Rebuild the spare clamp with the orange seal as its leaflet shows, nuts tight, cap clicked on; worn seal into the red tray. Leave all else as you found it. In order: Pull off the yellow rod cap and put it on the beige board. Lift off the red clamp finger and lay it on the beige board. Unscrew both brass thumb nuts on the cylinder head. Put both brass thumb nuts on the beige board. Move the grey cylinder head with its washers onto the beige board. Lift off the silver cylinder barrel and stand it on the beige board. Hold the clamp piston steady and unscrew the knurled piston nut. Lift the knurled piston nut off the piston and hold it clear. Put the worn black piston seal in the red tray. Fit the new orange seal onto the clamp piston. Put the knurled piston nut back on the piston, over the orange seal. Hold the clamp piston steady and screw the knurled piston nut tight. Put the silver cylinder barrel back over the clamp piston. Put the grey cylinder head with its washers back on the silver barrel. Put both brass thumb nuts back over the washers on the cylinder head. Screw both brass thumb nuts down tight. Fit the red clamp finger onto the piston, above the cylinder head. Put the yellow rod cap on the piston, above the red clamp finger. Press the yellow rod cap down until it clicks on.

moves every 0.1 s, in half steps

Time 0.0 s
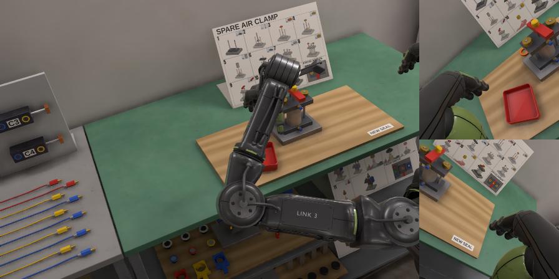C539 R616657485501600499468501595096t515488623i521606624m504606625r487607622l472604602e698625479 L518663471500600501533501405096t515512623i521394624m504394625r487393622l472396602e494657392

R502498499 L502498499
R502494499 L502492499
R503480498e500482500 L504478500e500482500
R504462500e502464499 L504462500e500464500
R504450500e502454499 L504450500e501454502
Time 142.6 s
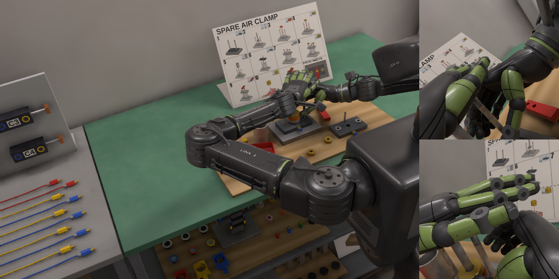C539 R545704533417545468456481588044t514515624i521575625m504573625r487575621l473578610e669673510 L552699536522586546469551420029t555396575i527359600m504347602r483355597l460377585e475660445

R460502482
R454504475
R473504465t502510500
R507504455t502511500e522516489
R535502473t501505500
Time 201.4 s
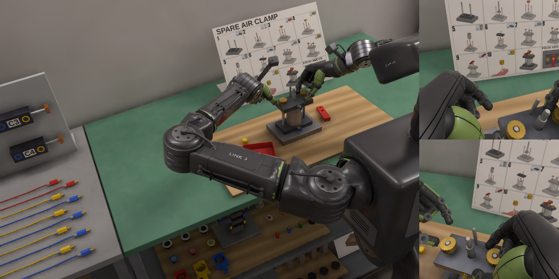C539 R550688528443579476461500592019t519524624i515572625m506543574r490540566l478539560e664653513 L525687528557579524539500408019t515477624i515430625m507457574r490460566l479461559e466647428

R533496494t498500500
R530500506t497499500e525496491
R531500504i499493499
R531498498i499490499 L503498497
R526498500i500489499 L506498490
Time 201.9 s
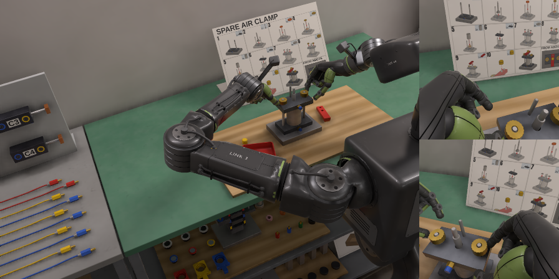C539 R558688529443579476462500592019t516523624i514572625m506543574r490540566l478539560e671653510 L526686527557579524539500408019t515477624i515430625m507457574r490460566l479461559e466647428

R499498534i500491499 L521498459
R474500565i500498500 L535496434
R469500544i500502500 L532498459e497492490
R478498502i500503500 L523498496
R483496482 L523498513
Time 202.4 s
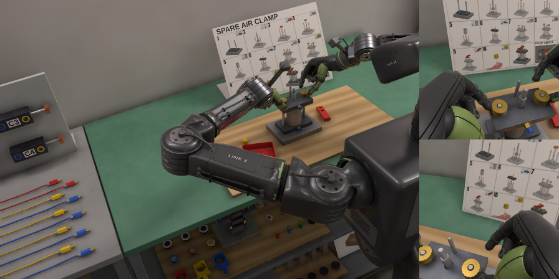C539 R553688537444579476461500592020t511522624i515570625m506543574r490540566l478539560e666653512 L532686520556579525541500409020t515477624i514428625m507457574r490460566l479461559e465646426

R480498481 L530498516i501500501
R473500482t507501500 L534500512
R470500479t510503501e473496508 L534500512i502507500
R483502457t513504501e490494503 L508502529i502509499
R499500437t516506501 L477500547
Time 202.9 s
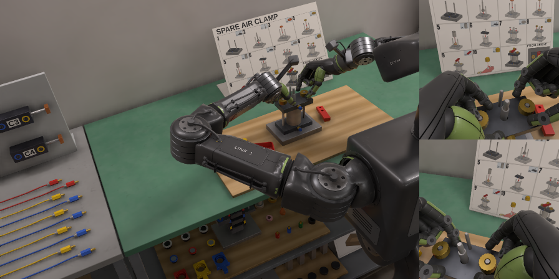C539 R550688530444579476461500592020t516522625i515570625m506543574r490540566l478539560e663652513 L537686527556579524539500408019t515477624i516430625m507457574r490460566l479461559e469645433

R519500464t506504500 L467500528i499500500
R530498495t498500500 L474498500i499499500
R532498506t496499500 L476496490
R533498503i500492499 L473496493t496492499
R535498499t498499500i500490499 L467496495t495490499
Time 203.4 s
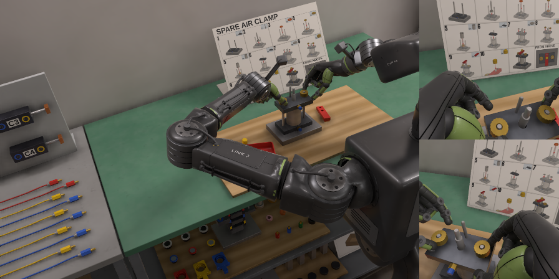C539 R556688529443579476462500592021t516523624i514576626m506543574r490540566l478539560e670653511 L530686528557579524539500408027t516485625i515430625m507457574r490460566l479461559e467646431

R530498499i501489499 L463498496t496488498
R507500514500498500500 L483498484t498488498
R486500529500492500500i500500501 L509500473500498500500t500495499
R480500522500476500500i500502501 L526500478500488500500t501502501e505490504
R485498509500460500500i500502500 L534498490500478500500t502504501
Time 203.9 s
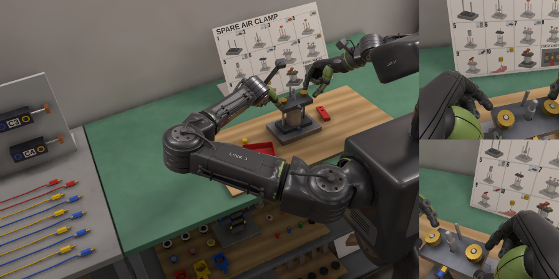C539 R556688533447579469450500587019t515523625i515570626m506543574r490540566l478539560e670654511 L530687524555579528545500411016t514474624i515430625m507457574r490460566l479461559e466646428

R487498501500452500500 L533496498499476502500
R486496498500450500500 L524496503500482500500
R484498498500450500500 L512498503500490500500
R483498495500452500500e452522517
R485496494502460501500e456514512
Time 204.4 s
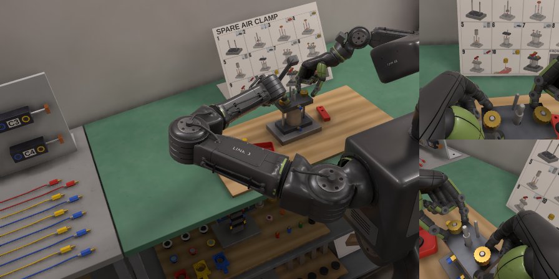C539 R552688533465579449418500557019t515523625i515570625m506543574r490540566l478539560e661659514 L534686525551579534555500416019t515477624i515430625m507457574r490460566l479461559e469645433

R490496494502472501500
R496498494500486500500
hold
hold
hold
R500498500
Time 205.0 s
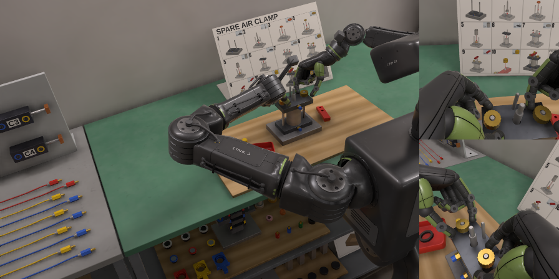C539 R552688532470579446413500549019t515523625i515570625m506543574r490540566l478539560e656661515 L534687525551579534555500416019t515477624i515430625m507457574r490460566l479461559e469645433

R499498502t500506500i500496500 L499498497t500495500i500505500
hold
Ri500496500 Lt500495500i500505500
R501498498t500505500i500496500 Lt500496500i500505500
Rt500500499i499500500 Lt500496500i500501500
Rt501509498i501491498m500500499r500500499l501500499 Lt500492498i501509497m500500499r500500499
Rt502518494i503482494m500500497r500500497l501500497 Lt502483494i503519493m500500497r500500497l500500497
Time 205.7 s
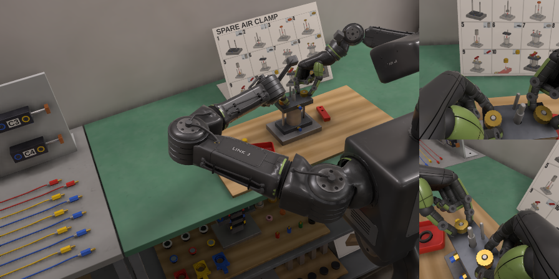C539 R551688532470579446413500549011t515529624i515566625m506543574r490540566l478539560e656661515 L533686524551579534555500416011t515471625i515434626m507456574r490460566l479461559e469645432

Rt503525491i504476491 Lt502476491i504526490
Rt502524491m500500497r500500497l501500497 Li504524491m500500497r500500497
Rt502524491i502477491m500500497r500500497l501501497 Li504524491m500500497r500500497l501499498
Ri503476491m500500497r500500497 Lm500500497l501499498
Rm500500497r500500497l500500498 Lm500500497r500500497l501499498
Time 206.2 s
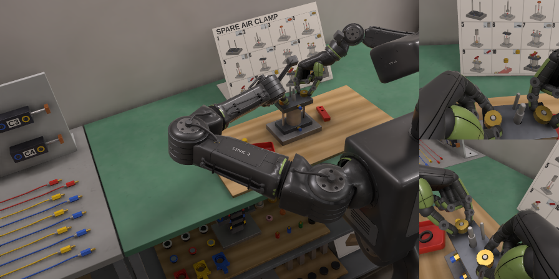C539 R551688532470579446413500549008t514531624i515565625m506544569r490540561l479540555e656661515 L533687525551579534555500416009t515470624i515436625m507456569r490460561l479460555e469645433

Rm500500497r500500497l500500498 Lm500500497r500500497l500500498
R501498498502502501500
R499496497502506501500m500500497r500501498l500501498 L501498498500506500500m500500497r500499498l500500498
R500496496499512502500 L501498498500512500500
R501496496499518502500 L500498500501518498500
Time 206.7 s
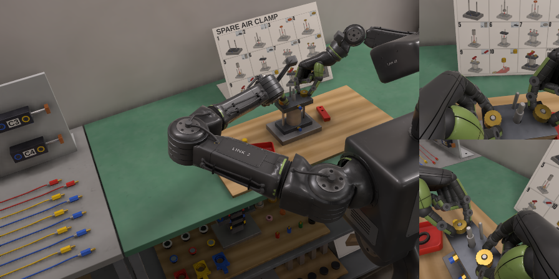C539 R551688533467579448415500553008t515530624i518564625m506544565r490541558l479540552e658660515 L534687525553579531551500414009t515470624i515436625m507456564r491459558l479459552e468645432

R501498496500520500500t504524491i501477491m500501498r499501499l500501499 L500498500501522498500m499499498r499499499l500499499
R501498496502522501500 L500498500500522500500
R501498496502524501500 L500498500500522500500
R501498496500524500500t506524492r500501499 L500498500500524500500r500499499
R501498496500524500500e513476494 L500498500500524500500
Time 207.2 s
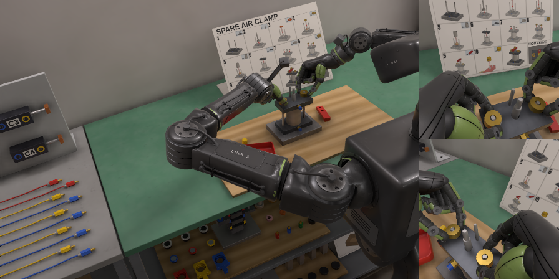C539 R551688532458579455428500569009t514530624i518565625m506545563r490542557l478541551e663657513 L533687525558579520532500405009t516470624i515436625m506455562r490458557l478458551e467646430

R501498496502524501500 L500498500500524500500e501502503
R501498496502522501500 L500496500500522500500
R501498498499518502500 L502496501500516500500
R501498498499512502500 L503498499503510499500
R501498498500508500500 L501498498503510499500
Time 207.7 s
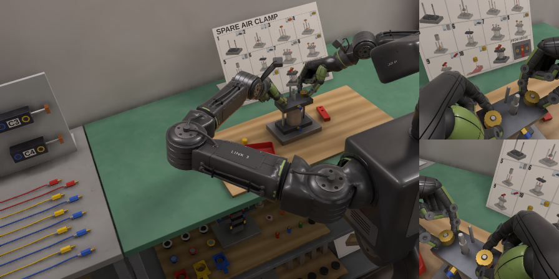C539 R552688532450578463441500580009t515530624i518564625m506545563r490542556l478541551e666652512 L533687525561579510516500401010t516470624i515436625m506455562r490458556l478458551e467647431

R501498498501508498500 L501498498500510500500
R501498498502508501500t506525491r500501500l500501500 L503496499500508500500
R501498498502510501500 L503496499500508500500
R501498498500516500500 L503498499500514500500
R501498498500520500500 L503498499500520500500
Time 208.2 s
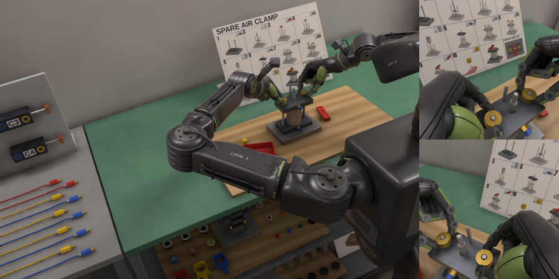C539 R552688532447579468448500586009t515530624i518564625m506545563r490543556l478542551e666651512 L533687525561579505507501400010t516470624i515436625m506455562r490458556l478458551e467650432

R501498498500516500500 L503498499500518500500
R501498498501512498500 L503498499500512500500
R501498498503510499500 L503498499500508500500
R501498498502508501500 L501498498498508499500
R501498498500508500500t507525491 L503498499498508499500
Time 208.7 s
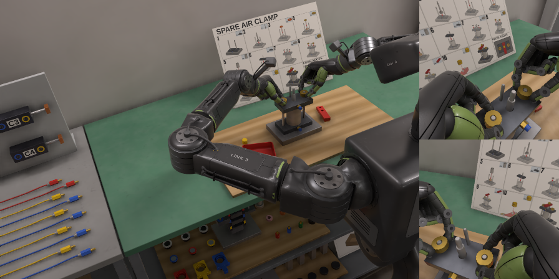C539 R552688532444579474458500591009t515530624i518564625m506545563r490543556l478542551e666650512 L533687525562579498496500400010t516470624i515436625m506455562r490458556l478458551e468653433

R501498498500508500500 L503498497500508500500t500476491r500499499
R501498498500508500500 L503498497500508500500
R501498498500508500500 L503498499500508500500
R501498498502510501500 L503498499500510500500
R501498498502510501500 L503498497500510500500
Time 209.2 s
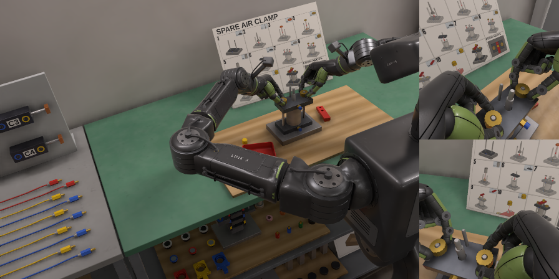C539 R552688531442579478464500593009t515530624i518564625m506545563r490543556l478542551e666650512 L533687525561579493489500401010t516470624i515436625m506455562r490457556l478458551e469655435

R500498500500508500500t508525491 L503498497500508500500
R502498501500508500500 L503498499500508500500
R504496500500510500500 L503498499500508500500
R504496500500510500500 L503498497500508500500e505496509
R504496500500508500500 L503498497499508502500t498476491e506498511
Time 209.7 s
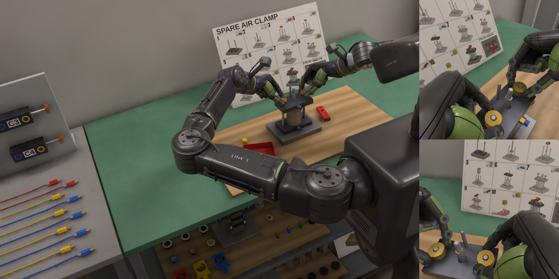C539 R551689531441579482471500596009t519530624i518563625m506545563r490543556l478542551e665650512 L533687525561578489482501402010t517470624i515436625m506455562r490457556l478458551e469656437

R504496500502508501500 L503496497499510502500e506506511
R504496500502508501500 L503498499500510500500
R504496500500510500500 L503498499500508500500
R504496500500510500500t503525490i501478491 L503498497500508500500
R504496500500508500500 L503498499500508500500
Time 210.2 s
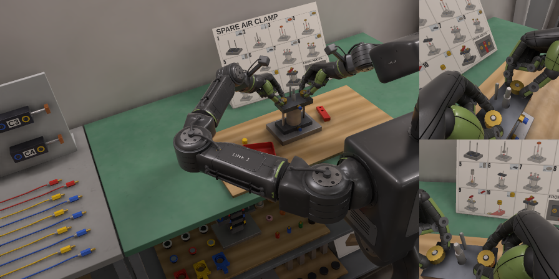C539 R551688531439578487478500598009t518530624i517564625m506545563r490543556l478542551e664650513 L533687525560579485475501403010t516470624i515436625m506455562r490457556l478458551e471657439

R504496500500508500500 L503498499498508499500
R505496498500508500500t503525491i503479492 L503498499500508500500
R505498498500510500500e491490501 L503498497500510500500
R504498500501510498500e493490501 L503496497500510500500
R504498500501508498500 L503498499500510500500
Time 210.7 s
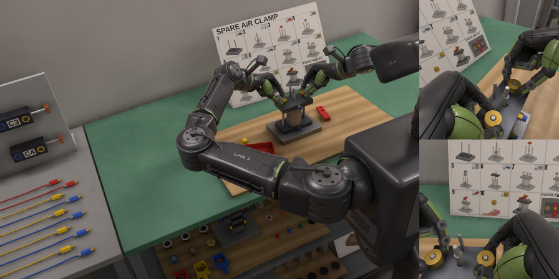C539 R551688531439579491486500599009t518530624i515563625m506545563r490543556l478542551e662649513 L533686525559579480468500405010t516470624i515436625m506455562r490457556l478458551e472658441

R504498500500508500500 L503498499500508500500
R504498500500508500500 L503498497499508502500
R503498499500508500500 L503498497499508502500
R503498499500508500500 L503496499500510500500
R503498497500508500500t503525491i504479492 L503498499500510500500
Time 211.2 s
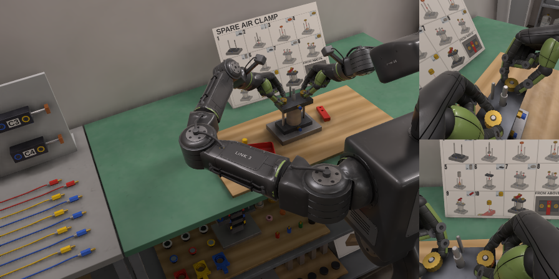C539 R551688531438578495492500600009t517530624i515564625m506545563r490543556l478542551e660649514 L533687525557579476461500408010t516470624i515436625m506455562r490457556l478458551e474659443

R504498500500508500500 L503498497500508500500
R504498500500506500500
R503498499500506500500 L503496497500504500500
L503496497500506500500
R503498499500504500500 L503498497500506500500
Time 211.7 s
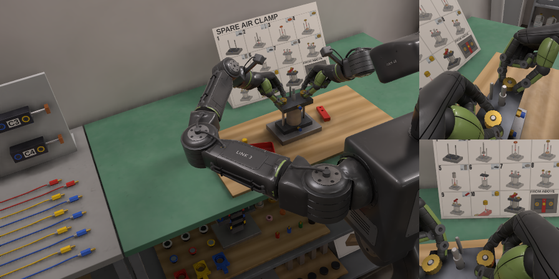C539 R551688531438578498497500600009t516530624i516564625m506545563r490543556l478542551e659649514 L533687525556579474457501410010t516470624i515436625m506455562r490457556l478458551e475659444

R503498499500506500500 L503498497500506500500
hold
L498498499
hold
hold
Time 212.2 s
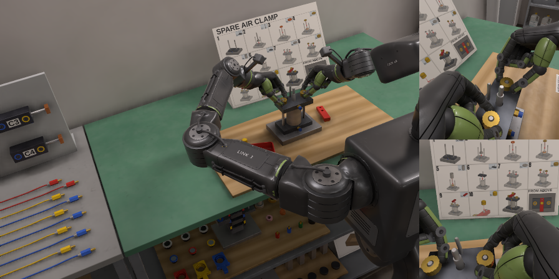C539 R551688531438578499499500600009t516530624i516564625m506545563r490543556l478542551e658649514 L534686525555579472455501411009t514470624i515436625m506455562r490457556l478458551e475660445

Rt501513496i501488496 Lt499488496i502513496
Rt500501500i500499500 Lt500499500i500501500
R503496499t500498500i500502500 L497496501t500502500i500498500
Rt500496500i500504500 Lt500504500i500496500
Rt500493500i500507500m500499503r500499502l500499501 Lt499507500i500494500m500500502r500501502l500501502
R501498498t499493500i499506500m500499506r500498504l501498505 L499498497t500507500i500494500m500501507r500504503l500501504
Rt499496500i499503500m500500506r500499503l500499503 Lt500504500i500497500m500502508r500502506l500501503
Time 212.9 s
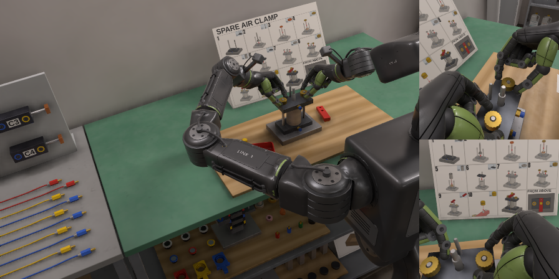C539 R552688532438578500499500600020t516522624i516571625m506544566r490542558l478541553e659649514 L533686526555579473455500411020t514477624i515429625m506456565r490459558l478459553e475660445

Rt499499500m500500506r500499506l501498505 Lm500501507r500501504l501501505
Rt500501500m500500506l500499504 Lm500500505r500500503
Rt500501500r500499505 Lm500500502r500500502l501501504
Rr500500502l500500502 Lm500500502r500500502l500500502
Rr500500502 Lm500499502r500500502
Lr500500502l500500501
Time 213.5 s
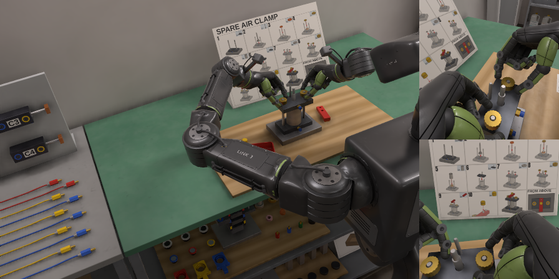C539 R552688531438578500499500600021t515522624i515572625m506543574r490540566l478539559e659649514 L533686525555579473455501411022t514479624i515428625m506457574r490460564l479461559e475660445

Lr500500502
hold
L501496496500492500500
L500496496500480500500
L500498496499466502500e477482467
L499500493499454502500
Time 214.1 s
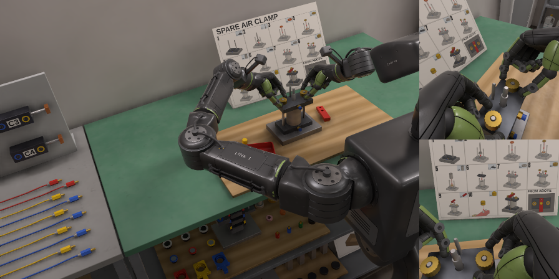C539 R552688531438578500499500600021t515522624i515572625m506543574r490540566l478539559e659649514 L533686525558579480468500405022t514479624i515428625m506456574r490460566l479461560e472658441

L499498491500448500500
L499498491500446500500e480454458
L501496492502446501500
L503498493500448500500
L505498493500450500500e501472492
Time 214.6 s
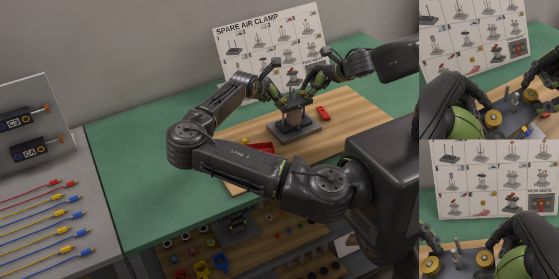C539 R552688531438578500499500600021t515522624i515572625m506543574r490540566l478539559e659649514 L533686525560579510517500401022t514479624i515428625m506456574r490460566l479461560e467645430

L505500493500448500500e502492501
L502496494500450500500e503500508
L501494496500460500500
L503496499500472500500
L503498499
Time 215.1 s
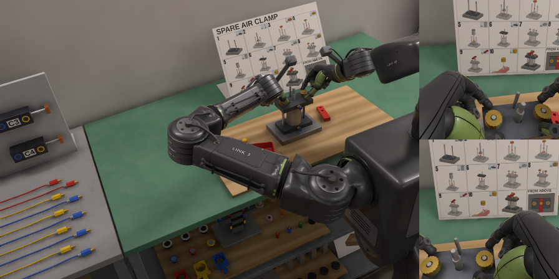C539 R552688531438578500499500600021t515522624i515572625m506543574r490540566l478539559e658649514 L533686525552579533554500416022t514479624i515428625m506456574r490460566l479461560e469644432

hold
L501498498500500500500
hold
L501498498
hold
L501500498t501491500i500509500
Lt501496500i501504500
Lt500499500i500502500
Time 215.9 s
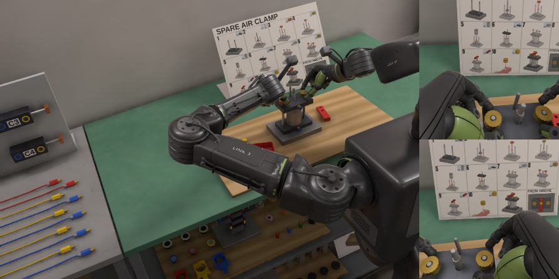C539 R552688531438578500499500600021t515522624i515572625m506543574r490540566l478539559e658649514 L533687525552579533555500416014t515474624i515433625m506456574r490460566l479461560e469645433

Lt500497500i500505500
Li500504500
Li500505500
Lt500497499i500505498
Lt501487497i502515496m500500498r500500498l500500498
Lt502478493i504523492m500500497r500500497l501500497
Lt502475491i504526490m500500497
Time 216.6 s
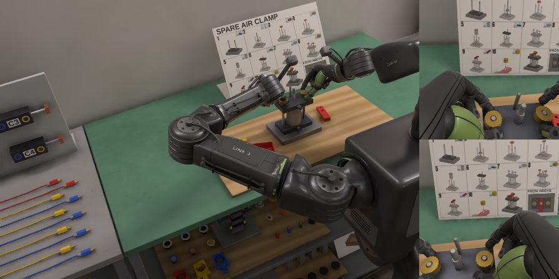C539 R552688531438578500499500600021t515522624i515572625m506543574r490540566l478539559e659649514 L533687525552579533555500416011t515471624i516436626m506456573r490460564l479461558e469645433

Lt503475491i504526490m500500497r500500497l501499497
Lt502478492i504523491m500500497r500500497
Lt502478493m500500497l500500498
Lm500500497r500500497l500500498
Lt503476492i504525490m500500497l500500498
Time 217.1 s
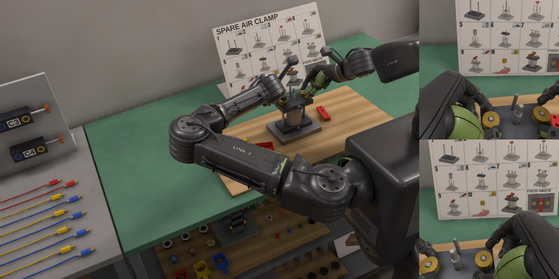C539 R552688532438578500499500600021t515522624i515572625m506543574r490540566l478539559e659649514 L534687525552579533554500416009t514470624i515437625m506456568r490460560l479460554e469645433

L496498494500500500500t504476491m500500497r500499497l500499498
L496500494500506500500m500500497l500499498
L495500496500512500500m500500497
L495498496500518500500m500499498r499499499l500499499
L495498496500522500500
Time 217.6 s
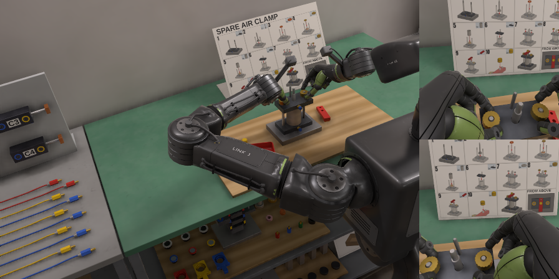C539 R552688531438578500499500600021t515522624i515572625m506543574r490540566l478539559e659649514 L534687525554579529547500412009t516470624i515437625m506456563r490459557l478459552e468645432

L496498499500524500500e497496492
L496498499500522500500t501476491r500498499l500500499
L496498499498522499500
L496498499498522499500
L497498497500516500500
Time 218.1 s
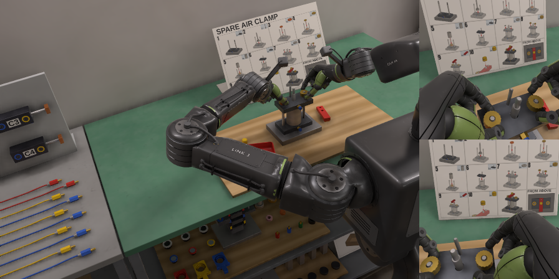C539 R552688531438578500499500600021t515522624i515572625m506543574r490540566l478539559e659649514 L534687525559579517528500404010t518471624i515437625m506455563r490457556l478458551e468645430

L499498497501510498500t499476491
L501498498500508500500
L501498498500508500500
R501498498 L501498498500508500500
L501498498500508500500
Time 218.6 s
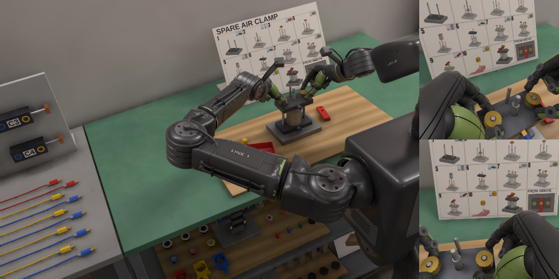C539 R552688531438578500499500600021t515522624i515572625m506543574r490540566l478539559e658649514 L533687525560579513520500402010t518471624i515437625m506455563r490457556l478458551e467646430

L501498498500508500500t498476491i505525490
L501498496500510500500
L501496498500510500500
L493500501500506500500t502479492i493510495
L491500507500506500500t502482494i495501500m500500499
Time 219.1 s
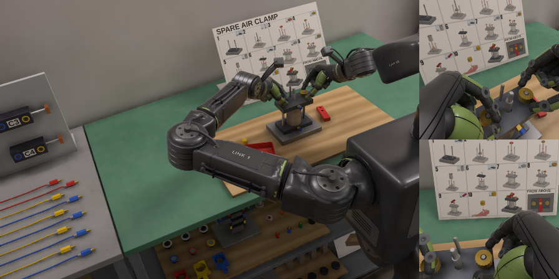C539 R552688531438578500499500600021t515522624i515572625m506543574r490540566l478539559e659649514 L535686524561579507512500401000t514464622i522456619m506455563r490457556l478458551e467648431

L488500508500508500500t502486496i496499501
L482506508499514502500t502492498i498497502
L480508507499520502500t501494499i498495503
L480508507500522500500t501496499i498493504
L480510507500520500500t501496499i498492504m500500501r500500501l501500501e506516513
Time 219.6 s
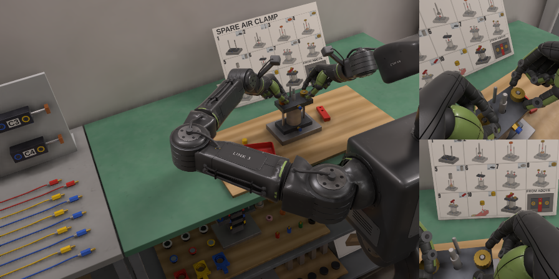C539 R552688531438578500499500600021t515522624i515572625m506543574r490540566l478539559e658649514 L536685524562578498496500400000t514465624i518456620m506455562r490457556l478458551e468652434

L480510507499520502500t501497499i498491504m500501502r500501502e507518516
L480510507499522502500t501497500i498490505m500501503r500501503l501501502e508518516
L479510509499522502500t501498500i498490504m500501504r500501503l500501503e510520519
L480510507501522503500i498489504m500500504r500501503l500501503e511522522
L481512510501520503500i498490504m500500504r500501503l500501503e512514518
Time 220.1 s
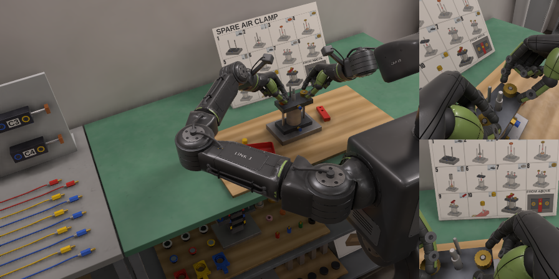C539 R552687531438578500499499600021t515522624i515572625m506543574r490540566l478539559e658648514 L536685524560578484474500403000t514466624i518455621m506456567r490458560l478460554e471656439

L481512510499520502500m500500503
L481510510499520502500m500500502r500501502l501500502
L481512510501518503500i498490504m500500502
L481512510501516503500r500500502
L481512510499510502500
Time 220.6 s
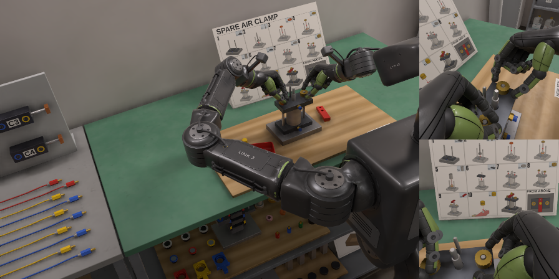C539 R552688531438578500499500600021t515522624i515572625m506543574r490540566l478539559e658650514 L536685524556578473456501410000t515466624i518454622m506456571r490460563l479460557e475658445

Lt500498500m500500501l500501501
hold
hold
hold
L497500503500500500500
hold
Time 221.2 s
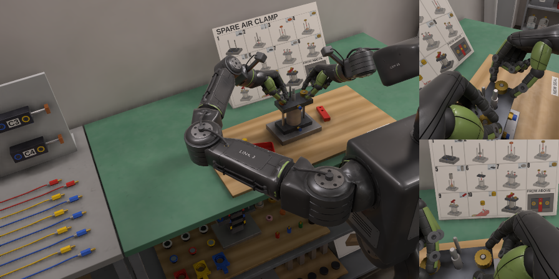C539 R552688531438578500499500600021t515522624i515572625m506543574r490540566l478539559e658650514 L536685524556578471454501411000t515466625i518452623m506456572r490459564l479461558e476659446

hold
hold
L496502500
L502498496500500500500
hold
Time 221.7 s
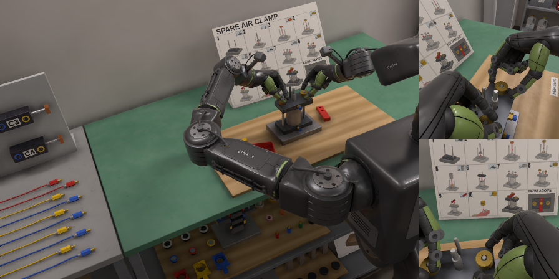C539 R552688531438578500499500600021t515522624i515572625m506543574r490540566l478539559e658650514 L536684524556577471453501412000t516465625i517449624m506456572r490459564l479461558e475659446

L503498499t500498499i499497501
hold
Lt500501500i499497501
L501498496t500502500i499493501
hold
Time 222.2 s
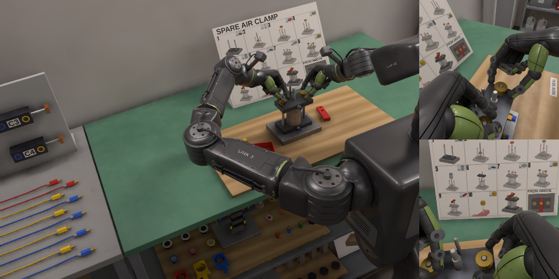C539 R552688531438578500499500600021t515522624i515572625m506543574r490540566l478539559e659650514 L536684524556577471453501412000t516465624i516444625m506456572r490459564l479461558e475659446

hold
hold
L496502500t500502500i500498500m500500501r500500501
L485508505500498504500t500506500i500494500l500500501
L484510507500496504500t499510500i499490500m500500502r500500502l500500502
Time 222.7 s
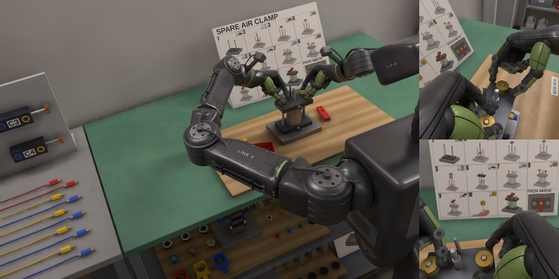C539 R552688531438578500499500600021t515522624i515572625m506543574r490540566l478539559e659650514 L535685525556578471454500411007t517469624i516438626m506456573r490459564l479461558e476659446

L488508504t498510500i499491500
L496502500t499507500i499494500
Lt500503500
Li500499500
hold
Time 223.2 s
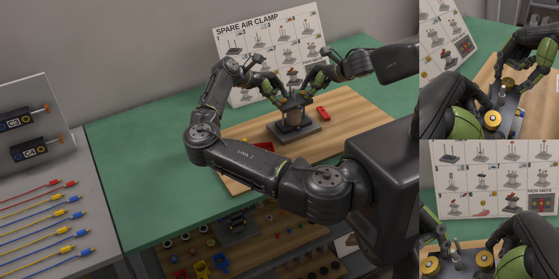C539 R552688531438578500499500600021t515522624i515572625m506543574r490540566l478539559e659650514 L533686525555578472455500411021t515478624i515428626m506456574r490459566l479461560e475659445

hold
hold
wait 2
L501498496502486501500
L500498496502472501500
L499498493499458502500
